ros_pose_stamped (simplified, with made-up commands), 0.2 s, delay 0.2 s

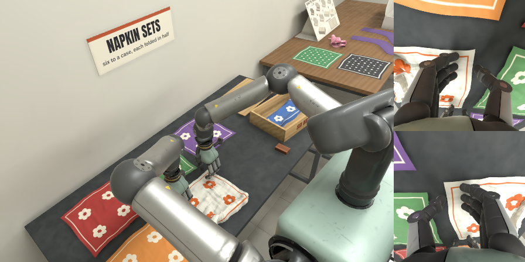R 592 -101 36, -3 0 -100, -100 -8 3, 29, tips 0 -37 145, 23 10 146, 0 10 147, -23 10 147. L 566 85 35, -3 -1 -100, 99 16 -3, 30, tips 0 38 145, 23 -10 147, 0 -10 147, -23 -10 147. Base. Camera -4 435 934, 59 -49 -64, -69 -72 -9
right_pose: {position: {x: 0.5916, y: -0.1010, z: 0.0362}, orientation: {x: 0.733, y: -0.680, z: -0.011, w: 0.011}}
right_gripper: {position: 0.0289}
right_thumb: {thumb_x: 0.0000, thumb_y: -0.0368, thumb_z: 0.1454}
right_index: {index_x: 0.0230, index_y: 0.0098, index_z: 0.1464}
right_middle: {middle_x: 0.0000, middle_y: 0.0099, middle_z: 0.1465}
right_ring: {ring_x: -0.0230, ring_y: 0.0098, ring_z: 0.1467}
left_pose: {position: {x: 0.5661, y: 0.0848, z: 0.0354}, orientation: {x: -0.650, y: -0.760, z: 0.015, w: 0.009}}
left_gripper: {position: 0.0296}
left_thumb: {thumb_x: 0.0000, thumb_y: 0.0376, thumb_z: 0.1451}
left_index: {index_x: 0.0230, index_y: -0.0096, index_z: 0.1468}
left_middle: {middle_x: 0.0000, middle_y: -0.0098, middle_z: 0.1468}
left_ring: {ring_x: -0.0230, ring_y: -0.0101, ring_z: 0.1469}
base: {forward: 0.0000, left: 0.0000, turn_left: 0.000}

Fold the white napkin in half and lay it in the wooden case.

right_pose: {position: {x: 0.5899, y: -0.1004, z: 0.0154}, orientation: {x: 0.729, y: -0.684, z: -0.008, w: 0.010}}
right_gripper: {position: 0.0290}
right_thumb: {thumb_x: 0.0000, thumb_y: -0.0372, thumb_z: 0.1454}
right_index: {index_x: 0.0230, index_y: 0.0100, index_z: 0.1462}
right_middle: {middle_x: 0.0000, middle_y: 0.0095, middle_z: 0.1464}
right_ring: {ring_x: -0.0230, ring_y: 0.0102, ring_z: 0.1465}
left_pose: {position: {x: 0.5641, y: 0.0870, z: 0.0158}, orientation: {x: -0.635, y: -0.772, z: 0.016, w: 0.009}}
left_gripper: {position: 0.0304}
left_thumb: {thumb_x: 0.0000, thumb_y: 0.0380, thumb_z: 0.1451}
left_index: {index_x: 0.0230, index_y: -0.0099, index_z: 0.1473}
left_ring: {ring_x: -0.0230, ring_y: -0.0095, ring_z: 0.1468}
base: {forward: 0.0000, left: 0.0001, turn_left: 0.000}
